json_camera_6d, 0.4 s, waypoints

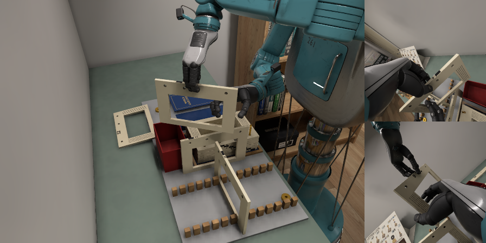R 128 -24 777, -27 64 -72, -96 -14 24, 45, tips 15 17 124, 24 77 126, 6 76 126. L 33 -93 742, 6 77 64, 33 -62 72, 3, tips 15 -37 124, 23 -55 125, 6 -54 125. Base. Camera 748, -5 -77 -64
{"right": {"position": [0.128, -0.024, 0.777], "rotation": [-0.047, -0.757, -0.651, -0.961, -0.143, 0.235], "gripper": 0.045, "thumb": [0.015, 0.017, 0.124], "index": [0.024, 0.077, 0.126], "middle": [0.006, 0.076, 0.126]}, "left": {"position": [0.033, -0.093, 0.742], "rotation": [-0.943, -0.169, 0.288, 0.329, -0.615, 0.716], "gripper": 0.003, "thumb": [0.015, -0.037, 0.124], "index": [0.023, -0.055, 0.125], "middle": [0.006, -0.054, 0.125]}, "base": [0.000, 0.000, 0.000]}

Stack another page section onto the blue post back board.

{"right": {"position": [0.128, -0.024, 0.776], "rotation": [-0.047, -0.757, -0.651, -0.961, -0.144, 0.237], "gripper": 0.015, "thumb": [0.015, 0.033, 0.124], "index": [0.024, 0.064, 0.125], "middle": [0.006, 0.065, 0.125]}, "left": {"position": [0.033, -0.093, 0.742], "rotation": [-0.943, -0.169, 0.288, 0.329, -0.615, 0.716], "gripper": 0.000, "thumb": [0.016, -0.054, 0.118], "index": [0.022, -0.047, 0.122], "middle": [0.005, -0.043, 0.120]}, "base": [0.000, 0.000, 0.000]}
